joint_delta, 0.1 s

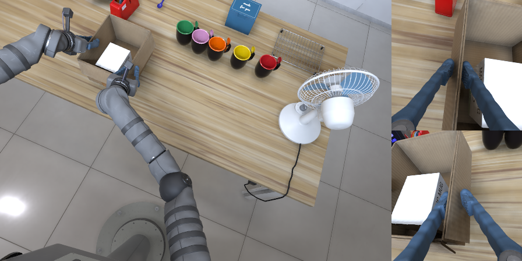R joints 53 -18 -57 55 150 74 44, 726 196 167, 83 13 -55, 7 -99 -12, 15. L joints 81 46 -95 66 -116 43 9, 795 387 166, 67 -8 -74, -12 -99 -1, 11. Camera 259 -95 1000, 34 -2 -94, 27 -96 12

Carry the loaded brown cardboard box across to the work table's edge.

R506505494510506508502485 L504503503503505504496489
